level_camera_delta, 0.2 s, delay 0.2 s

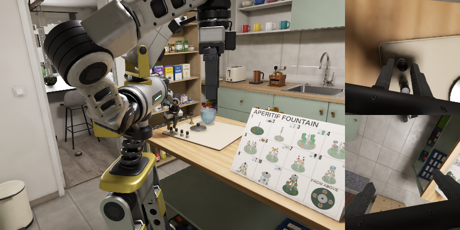R 84 93 503, 0 100 0, 23 0 97, 110. L -31 509 1422, -17 94 30, 87 0 49, 32. Base. Camera 555, -1 29 96, 100 5 0

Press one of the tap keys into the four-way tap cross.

R500500500500500500500 L500503500500500500500 B500500500
